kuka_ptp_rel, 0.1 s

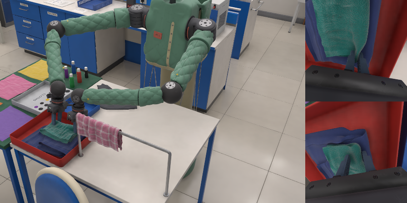R joints 82 51 -102 95 72 -64 -40, 850 -329 50, 22 0 -98, -98 0 -22, 34. L joints 74 8 -91 77 63 -79 152, 850 -180 50, 22 0 -98, -96 18 -22, 9. Torso joints 730. Base. Camera 1940 863 1242, -74 -38 -56, -48 87 4

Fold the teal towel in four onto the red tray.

R: PTP_REL {A1 0.04, A2 -0.14, A3 0.05, A4 -0.26, A5 1.77, A6 -1.32, A7 -0.85}
R: GRIP(47.4)
L: PTP_REL {A1 -0.13, A2 0.02, A3 0.34, A4 -0.19, A5 1.76, A6 -0.65, A7 -0.56}
L: GRIP(42.0)
